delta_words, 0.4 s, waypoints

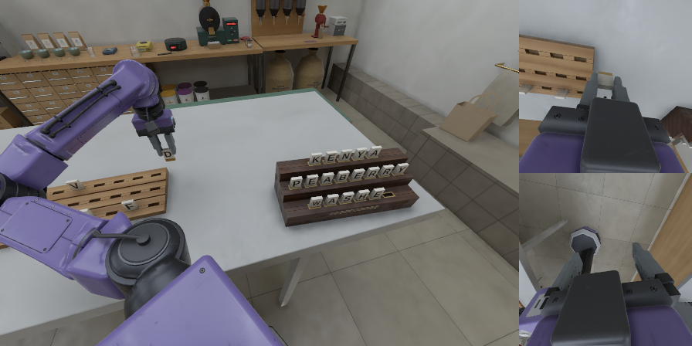R 636 172 -180, 0 100 0, 58 0 -82, 94. L -291 386 474, -1 100 0, 97 1 24, 29. Base. Head 45 46. Camera 1557, 0 72 69, 100 0 0

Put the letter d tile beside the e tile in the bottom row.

R right 0 L right 158 up 16 away 21 cw 1 close 15 B500500500 E499500
